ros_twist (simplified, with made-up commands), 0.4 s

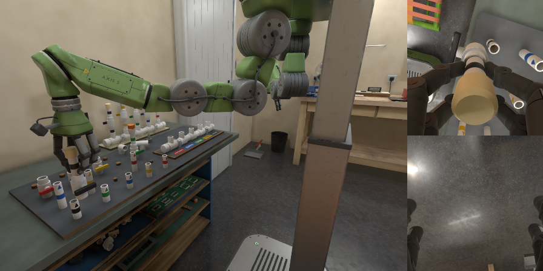R 261 -542 164, 0 -1 -100, 99 -16 0, 126, tips 18 -74 147, 18 74 147, -18 74 147, -18 -74 147. L 424 576 174, -1 -1 -100, 96 26 -1, 16, tips 19 15 147, 18 -17 146, -18 -7 143, -18 6 143. Base. Camera -125 814 417, 52 -79 -31, -84 -55 -2

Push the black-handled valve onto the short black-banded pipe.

right_twist: {linear: {x: 0.001, y: 0.000, z: 0.000}, angular: {x: 0.00, y: 0.00, z: 0.00}}
right_gripper: {position: 0.126}
right_thumb: {thumb_x: 0.000, thumb_y: 0.000, thumb_z: 0.000}
right_index: {index_x: 0.000, index_y: 0.000, index_z: 0.000}
right_middle: {middle_x: 0.000, middle_y: 0.000, middle_z: 0.000}
right_ring: {ring_x: 0.000, ring_y: 0.000, ring_z: 0.000}
left_twist: {linear: {x: 0.079, y: 0.017, z: -0.037}, angular: {x: 0.02, y: 0.01, z: 0.04}}
left_gripper: {position: 0.001}
left_thumb: {thumb_x: 0.000, thumb_y: 0.000, thumb_z: 0.000}
left_index: {index_x: 0.000, index_y: 0.000, index_z: 0.000}
left_middle: {middle_x: 0.000, middle_y: 0.000, middle_z: 0.000}
left_ring: {ring_x: 0.000, ring_y: 0.000, ring_z: 0.000}
cmd_vel: {linear: {x: 0.000, y: 0.000}, angular: {z: 0.000}}
